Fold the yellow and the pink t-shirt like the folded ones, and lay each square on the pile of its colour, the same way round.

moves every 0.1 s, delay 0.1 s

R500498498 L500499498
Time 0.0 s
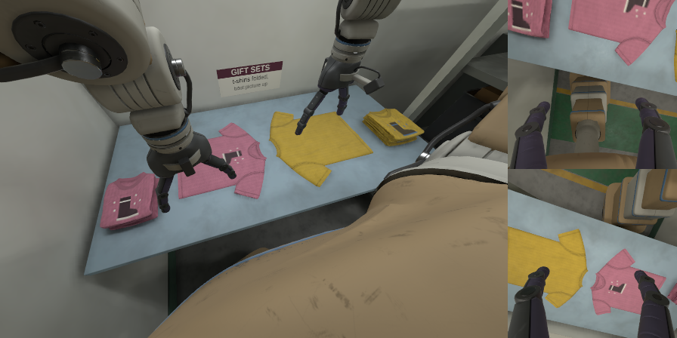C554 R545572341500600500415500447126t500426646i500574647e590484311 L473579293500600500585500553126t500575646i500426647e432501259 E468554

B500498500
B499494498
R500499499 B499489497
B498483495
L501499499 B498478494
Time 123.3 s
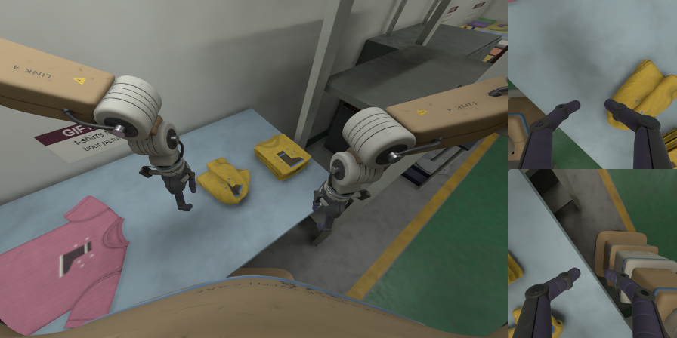C552 R549622300500600500501500400036t500474646i500526647e598527298 L454614312500600500500500600036t500527646i500474647e413514302 E500552

B501497571
B501498566
B501498559
B501498550
B501498541
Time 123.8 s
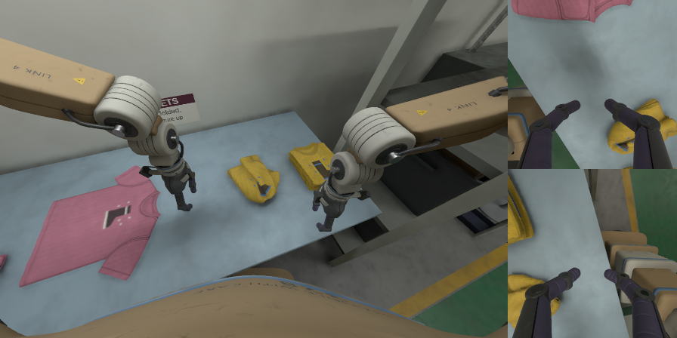C552 R549622300500600500501500400036t500474646i500526647e596527301 L454615312500600500500500600036t500527646i500474647e411514299 E500552

B501498531
B500499519
B500499509
B503491509
B508477519
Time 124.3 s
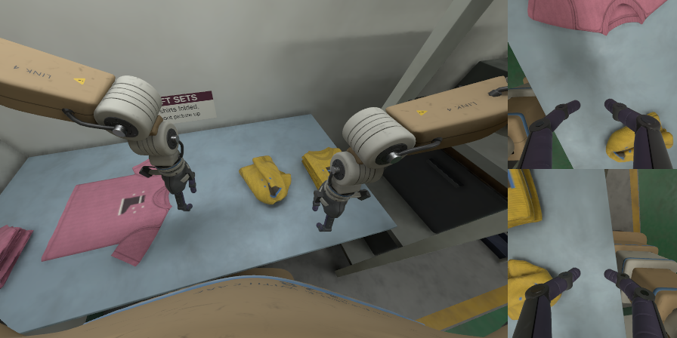C552 R549622300500600500501500400036t500474646i500526647e596527301 L454615312500600500500500600036t500527646i500474647e411514299 E500552

B513462532
B516454540
B517452543
B516455540
B511466530
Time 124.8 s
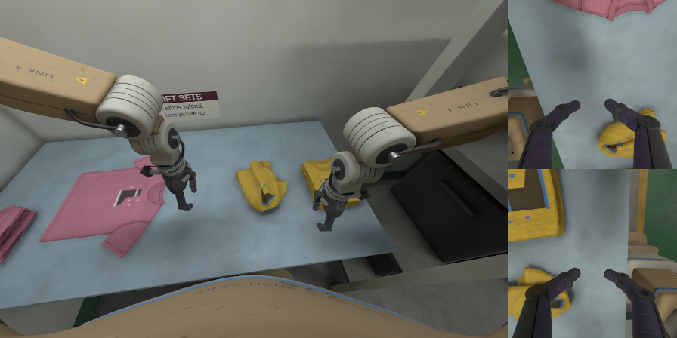C552 R548622300499600500501500400036t500474646i500526647e595527301 L453614312500600500500500600036t500527646i500474647e410514299 E500552

B506481516
hold
hold
hold
hold
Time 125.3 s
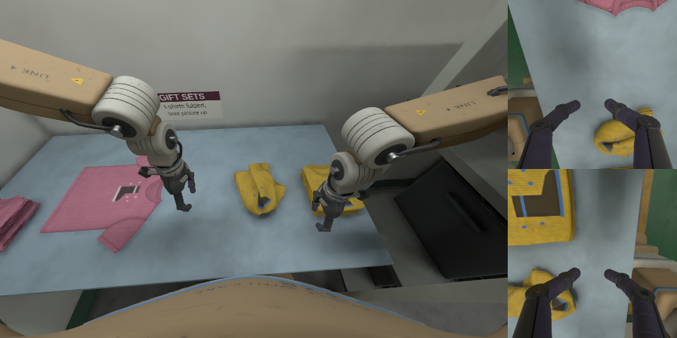C552 R549622300500600500501500400036t500474646i500526647e596527301 L454615312500600500500500600036t500527646i500474647e411514299 E500552

R501499501t500499500i500501500 L502499500500499500500t500501500i500498500
R493499509501504503500t500497500i500503500 L503501503501496498500t500503500i500497500
R484499519502508505500 L505503507502493495500
R482499523502510506500 L507505511503491494500
R482499524502511507500 L508506512503490494500
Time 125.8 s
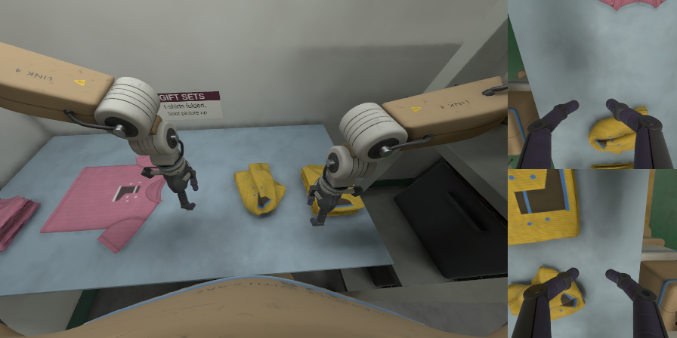C552 R543622307494600502491501400041t500471646i500529647e595529301 L456616315505600503491498600041t500529646i500471647e409516299 E500552

R483499524502511507500 L510507514503491494500
R483499524502510507500 L512507515503491494500
R484499524502510507500 L512508516504491494500
R484499524503510507500 L513508517504491494500
R484500524503511507500 L514509518503490493500
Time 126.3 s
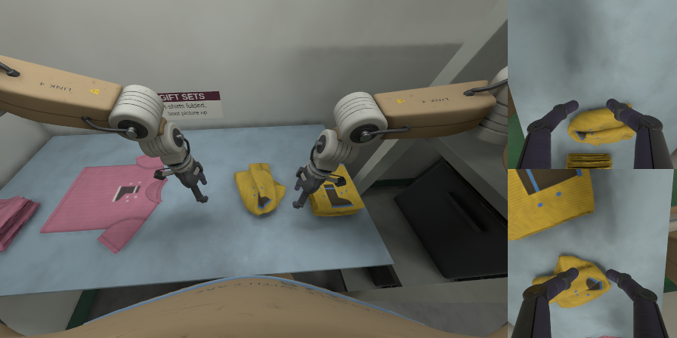C552 R534622321483598507472502404042t500471646i500529647e594532302 L462621324515598510474494596042t500530646i500471647e409523301 E500552

R484500525502511507500 L514509519503490493500
R486500524502510507500 L514509519503491494500
R486500524503510507500 L514510519503491494500
R486500525503511507500 L515510519504491494500
R486501525502510506500 L515509519504491494500
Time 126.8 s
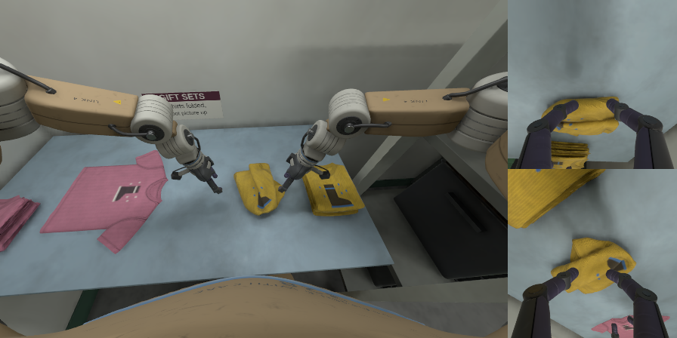C552 R526623335473595515453500412042t500471646i500529647e591537303 L470627335524595518457494590042t500530646i500471647e411531302 E500552

R487501525503510506500e489505503 L515509519504490494500
R487503524505510506500e491507502 L514510519503490493500
R488505525506510506500 L514509519503491493500
R488507525505509505500 L513508517503491494500e509515502
R488509525505509505500 L513508516504490494500e511512502
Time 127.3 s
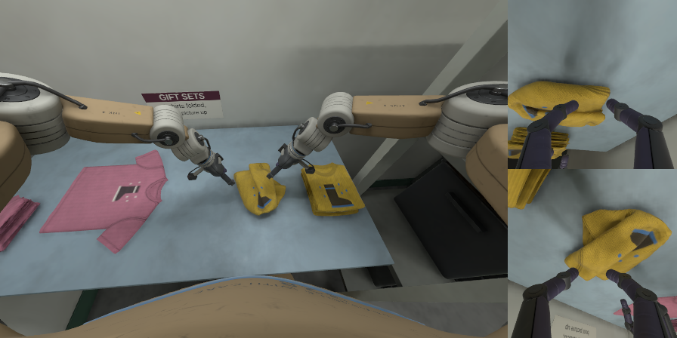C552 R519625349467591526438500421042t500471646i500529647e586541304 L478632346530591527441496581042t500530646i500471647e415539304 E500552

R489510525506509506500 L512508515504491494500e509514501
R489512525506509506500 L511507514503491494500
R489513525505510505500 L510507512503491494500
R490513525505510505500 L508505511504490494500
R490512523506509505500 L507504509503491494500
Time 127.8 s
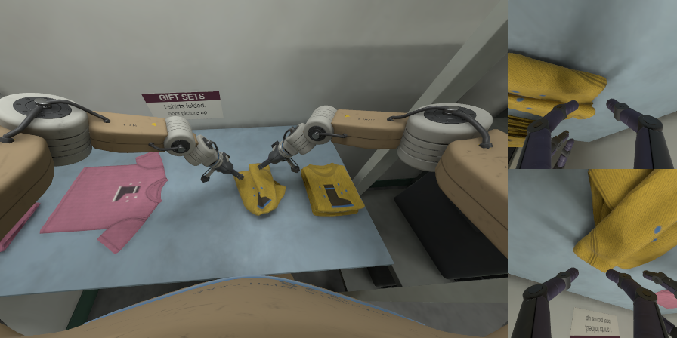C552 R513632362464585538427500432042t500471646i500529647e580549304 L483636354534587537429498571042t500530646i500471647e418545304 E500552

R494507514504505504500 L504502504502494496500
R498501504502502502500
hold
L500498499
hold
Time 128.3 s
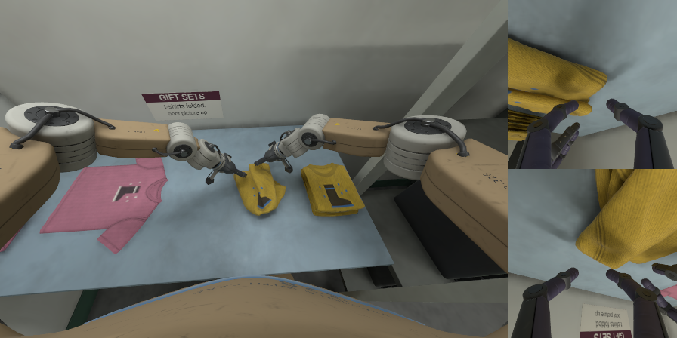C552 R511635368463582544422500437042t500471646i500529647e575554303 L485638356535584541424500565042t500530646i500471647e419548304 E500552

hold
R501499499
L501498499
R501498498
hold
hold
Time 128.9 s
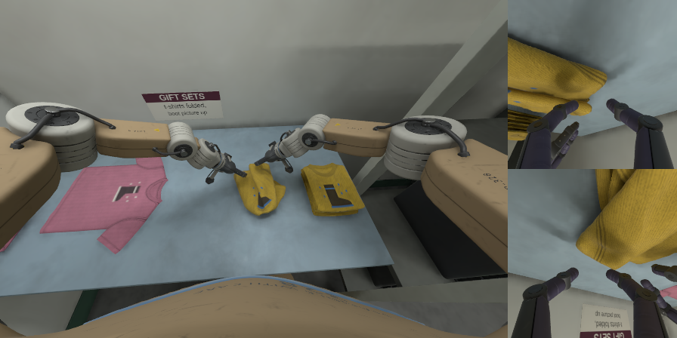C552 R511635368463582545422500437042t500471646i500529647e576554303 L485637356535584541424500565042t500530646i500471647e419548304 E500552

hold
R500503499 L499502499
R501507499 L499506498
R501511499 L499509498
R501513499 L500510499
R500515499 L499512499
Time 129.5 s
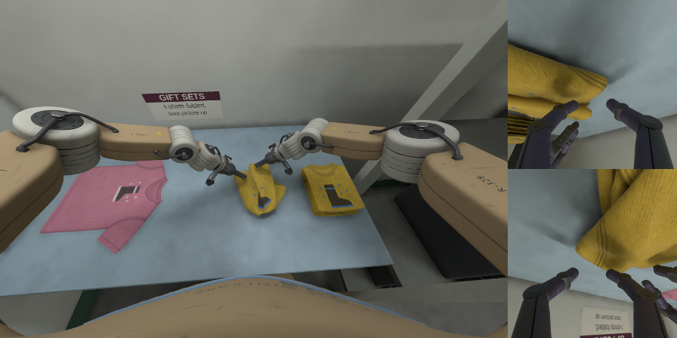C552 R511639368463582544422500437042t500471646i500529647e575556303 L485641356535584541424500565042t500530646i500471647e419550303 E500552

R500514499 L499513498
R500514498 L499512498
R500513499 L499511499
R500512499 L499510499
R501509499 L499507499
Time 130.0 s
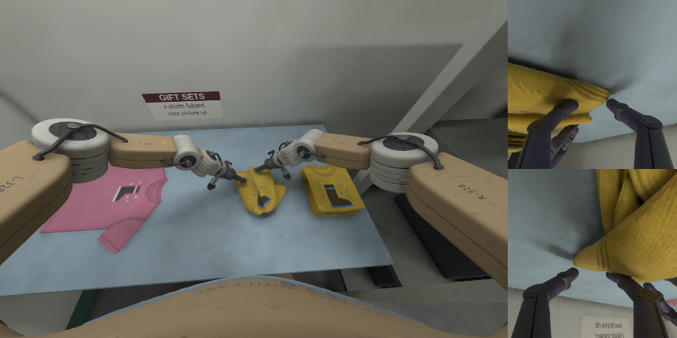C552 R511648369463582544422500437042t500471646i500529647e570562301 L484648356535584541424500565042t500530646i500471647e421556302 E500552

R501504498 L500503498
hold
L500499499
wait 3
Rt500505500i500495500 Lt500495500i500505500
hold
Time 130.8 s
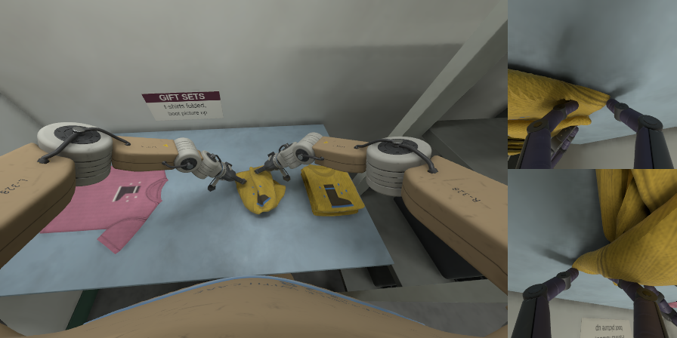C552 R511649369463582544422499437041t500471646i500529647e569563301 L484650356535584541424500565042t500529646i500471646e421557302 E500552

Rt500505500i500495500 Lt500495500i500505500
Rt500505500i500495500 Lt500496500i500505500
Rt500505500i500495500 Lt500496500i500505500
Rt500505500i500495500 Lt500496500i500505500
Rt500505500i500495500 Lt500496500i500505500
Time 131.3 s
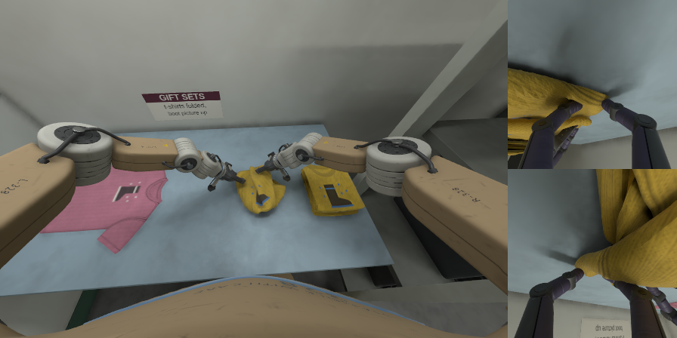C552 R511650368463582544422500437026t500480646i500522647e569563301 L484650356535584541424500565027t500522646i500478647e421557302 E500552

Rt500505500i500495500 Lt500496500i500505500
Rt500505500i500495500 Lt500496500i500505500
Rt500505500i500494500 Lt500496500i500506500
Rt500505500i500494500 Lt500496500i500506500
Rt500506500i500494500 Lt500495500i500506499
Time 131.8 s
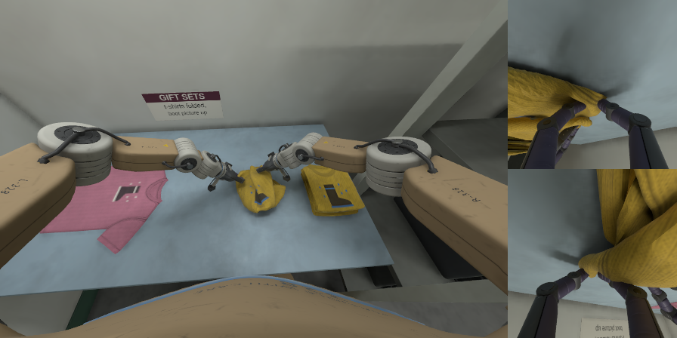C552 R511650368463582544422500437012t500487646i500515647e569563301 L484650356535584541424500565015t500515646i500484647e421557302 E500552

Rt500506500i500494500 Lt500495500i500506499
Rt500506500i500494500 Lt500495500i500506499
Rt500506499i500493499 Lt500495500i500505500
Rt500507499i500492499 Lt500495500i500505500
Rt500504499i500494498 Lt500495500i500506500
Rt500513493i500480490 Lt500494499i500507499
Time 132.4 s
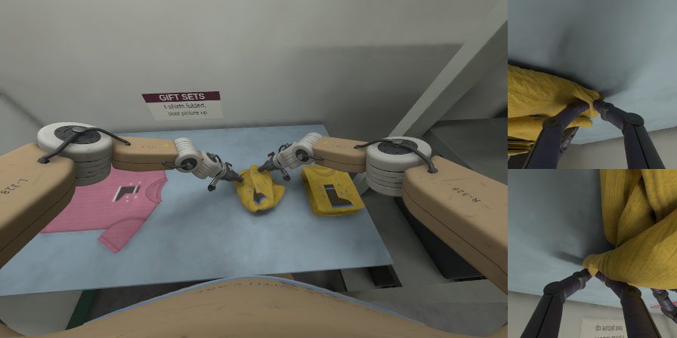C552 R511649369463582544422500437001t500493648i500511649e569563301 L484650356535584541424500565002t500508647i500489648e421557302 E500552

Rt500523487i500466480 Lt500493499i500504498
Rt500529482i500459472 Lt500488494i500518491
Lt500479488i500532482
Lt500473482i500542472
Lt500473483
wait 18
Ri500459473
hold
hold
hold
hold
R501490496 L499493497
R502482493 L498487496
R502478492 L497483495
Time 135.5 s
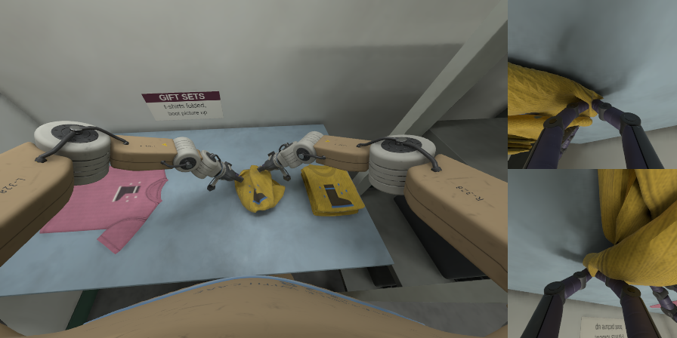C552 R512647368463582545422500437000t500494647i500510648e571563301 L484648355535584541424500565000t500506647i500489648e421556302 E500552

R502478491 L497483495
R502480490 L497484494
R502480490 L496484494e493487501
R502480489 L496483493
R502481489e507486503 L496483493500501500500
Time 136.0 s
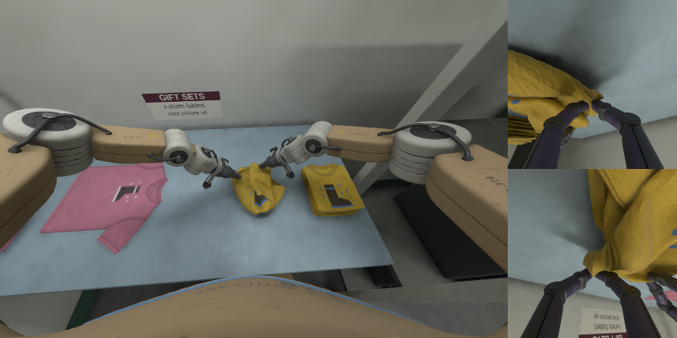C552 R513636363463582545422500437000t500494647i500510648e580555303 L482639353535584541424500565000t500506647i500489648e415549303 E500552

R503482489498496498500e504484503 L496483492499504502500
R503482488497492497500 L496482493498507503500
R503482487497490497500 L495482492497508503500
R503483487497489496500 L495482491497508504500
R503483486497490496500 L495482490497508504500
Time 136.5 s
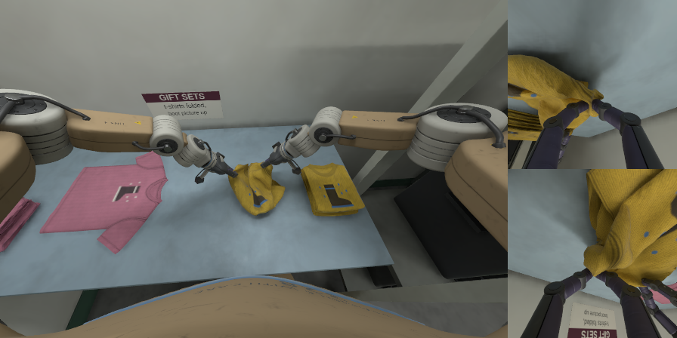C552 R514627357462585537431501427000t500494647i500510648e584546304 L479630349536587535432499573000t500506647i500489648e412541303 E500552

R503483486498490496500 L495482490497509504500
R504483485498490496500 L495482488497509504500
R504484483497490496500 L495482488497508503500
R504485483497490497500 L495482487497508503500
R503485483497490497500 L494481487497509504500
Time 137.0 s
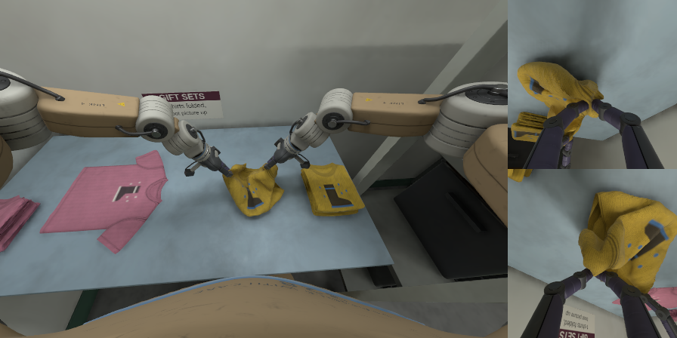C552 R516620350462589527444502417000t500494647i500510648e586540304 L477623344535590526443499582000t500506647i500489648e410534302 E500552

R503485482497489496500 L493481487497509504500
R504486481497490496500 L494482486497508504500
R504486480497490496500 L494481485497508504500e500481497
R504488481497490497500 L494482485497508503500
R503492488498494498500 L496488490498505502500
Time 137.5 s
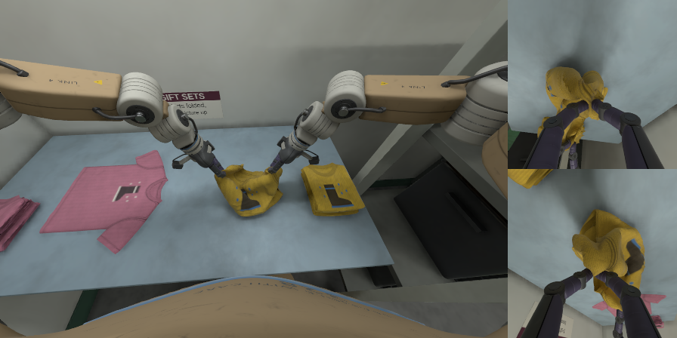C552 R518613340464592516461501408000t500494647i500510648e588533303 L473613337532593516456499590000t500506647i500489648e408525301 E500552

R501496495
hold
R500499499
hold
hold
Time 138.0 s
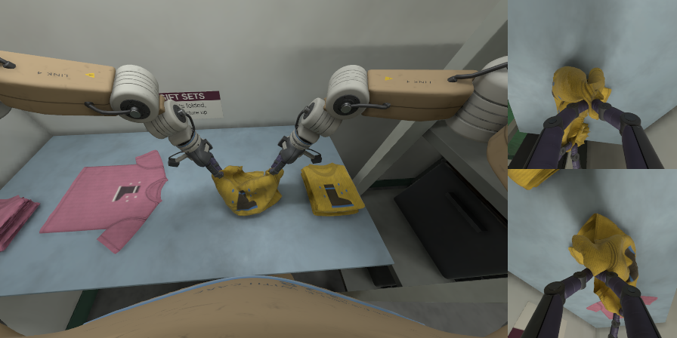C552 R518612338465593513464500407000t500494647i500510648e589531303 L473611335531594514459500591000t500506647i500489648e407522300 E500552

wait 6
R501494498500498499500 L498494498500502501500
R502489497500496498500 L497489497500503502500
R502485497499495498500 L496486496499503502500
R502484496499495498500e495484499 L495484495499503503500
R502483496500496497500e495484499 L495482495499503503500
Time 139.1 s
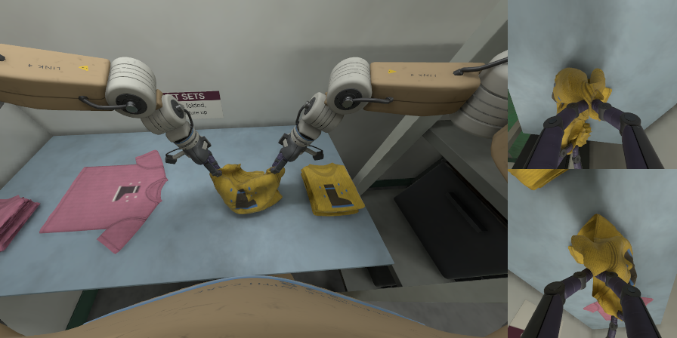C552 R519608338466593511468500405000t500494647i500510648e588528303 L471608334530595512462500592000t500506647i500489648e407519299 E500552

R502481495500496497500 L495481495499503502500
R503480495499496498500 L494480495499503502500
R503479496499495498500 L493479495499503503500
R503478496499495497500 L493479495499503503500
R503478495499496497500 L494479495499503502500
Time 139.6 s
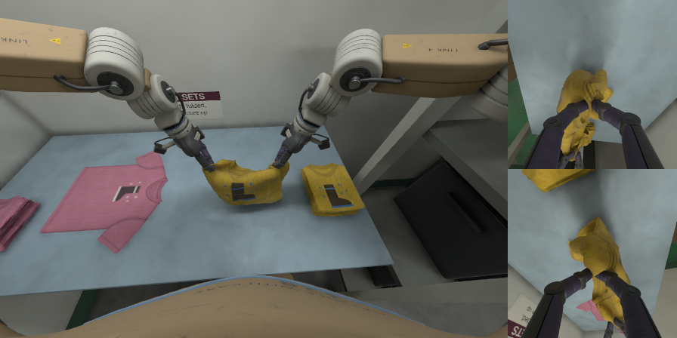C552 R520598336470595508477500403000t500494647i500510648e586519302 L468598332525596509467500595000t500506647i500489648e406511296 E500552

R503479495500496498500 L494479495499503502500
R503480496500495498500 L494480495499503503500
R503482496499495498500 L495481495499503503500
R502484496499496497500 L495483495500503502500
R502485496499496497500 L496485496500503502500
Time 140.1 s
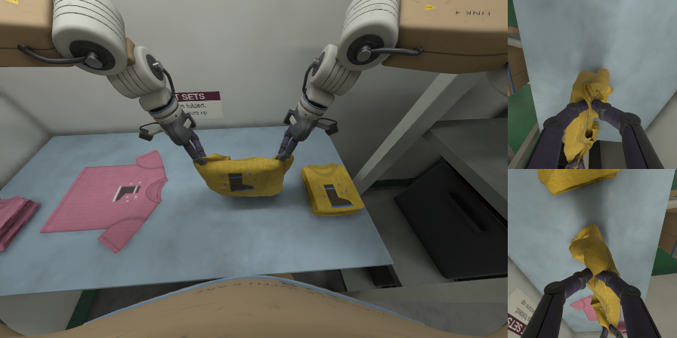C552 R521589334473596505484500401000t500494647i500510648e585514300 L465589331522597506472500596000t500506647i500489648e406506294 E500552

R502488496499496498500 L496488496499503502500
R501492498500497499500 L498492498499502502500
hold
hold
hold
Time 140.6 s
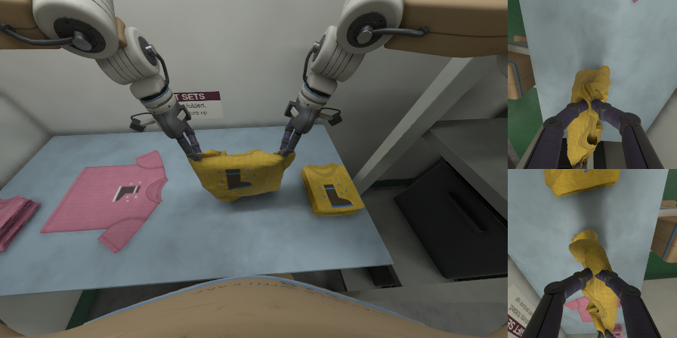C552 R522584334476597502490500401000t500494647i500510648e583510299 L463584330520598505476500597000t500506646i500489648e407503292 E500552

R501499498
hold
L500499498
hold
L500499498
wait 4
R501497498 L501497498
R501493498e498497501 L501494498e501498502
R501488499e498494502 L500488498e500496503
R500483499e497489502 L500482499e499493504
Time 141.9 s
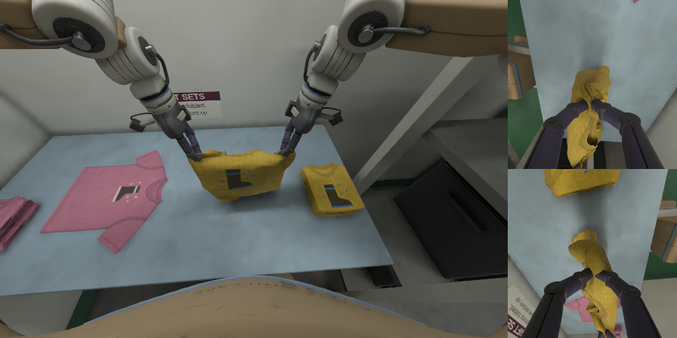C552 R522584333476597502490500401000t500494647i500510648e583510299 L463584329520598505476500597000t500506646i500489648e407503292 E500552

R500479498e497486502 L500478499e500490504
R500473498e497483501 L500473499e500486503
R501475499e497483501 L500475498e501486503
R501477499e497483501 L500478498e501486503
R501480498e497484502 L500480498e501486503
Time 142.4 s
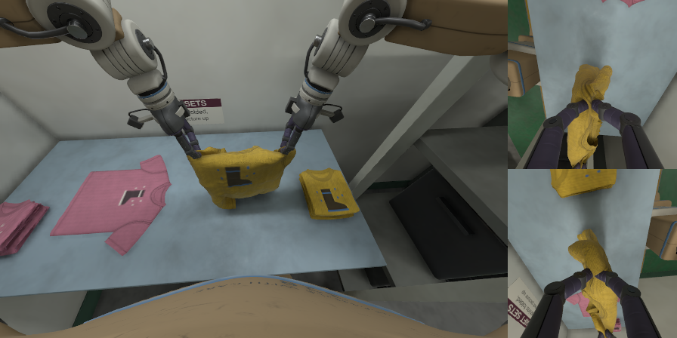C552 R522582334475597503490500401000t500494647i500510648e583511300 L463582330520598505476500597000t500506646i500489648e406506294 E500552

R500479498e497483502 L500478499e501484503
R500478498e498482501 L501478499e501483503
R501477498e498481501 L500477499e502483503
R501477498e498481501 L501477498e501484502
R501479499e497482501 L500479498e501484502
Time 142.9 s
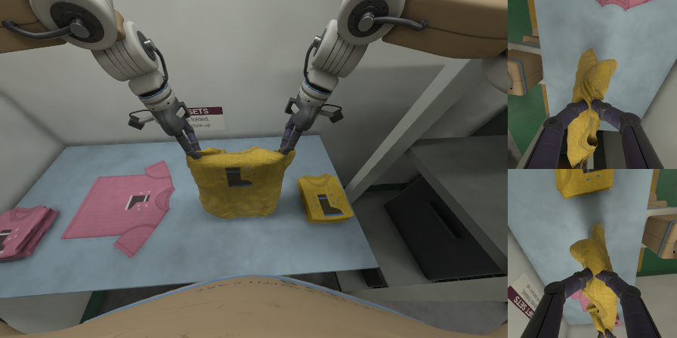C552 R522583334476597502490500401000t500494647i500510648e583513301 L463582330520598505476500597000t500506646i500489648e406509295 E500552

R501479499e497483501 L500479498e501485502
R501480498e497484501 L500479499e501485503
R501479498e498483502 L500479499e502484503
R501478498e497481502 L501478498e502483503
R500476498e497480501 L501476498e502483503
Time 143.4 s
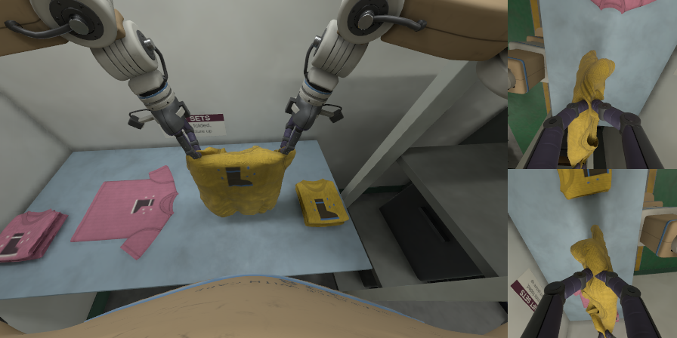C552 R522583334476597502490500401000t500494647i500510648e583514301 L463582330520598505476500597000t500506646i500489648e406511296 E500552

R500477498e497482501 L500477498e502484503
R501478498e497483502 L500478498e502485503
R501479498e498483502 L500479498e501485503
R501482498e498484502 L501482498e501487504
R501487498e498490502 L500487498e501492504
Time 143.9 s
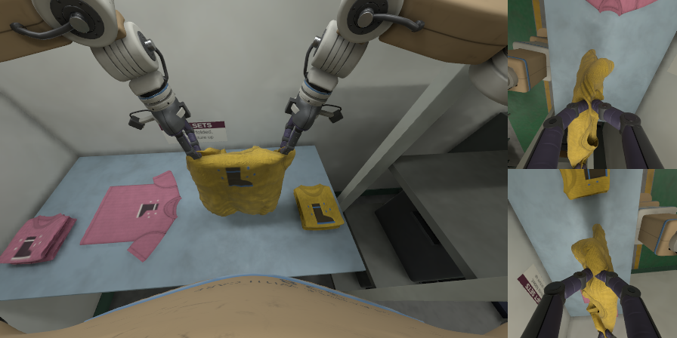C552 R522583334475597502490500401000t500494647i500510648e582516302 L463583330520598505476500597000t500506646i500489648e405514297 E500552

Re497497502 L500493499e502499503
hold
R501498498
hold
hold
